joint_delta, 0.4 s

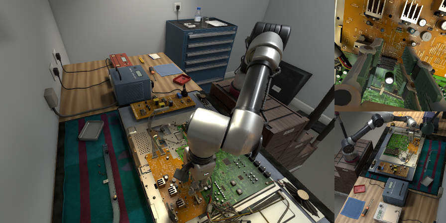R joints -40 55 58 0 68 40, 871 333 909, 0 0 -100, 0 -100 0, 32. Camera 1069 546 1430, -32 -70 -64, -92 40 3

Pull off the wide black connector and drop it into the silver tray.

R500507503500491500500
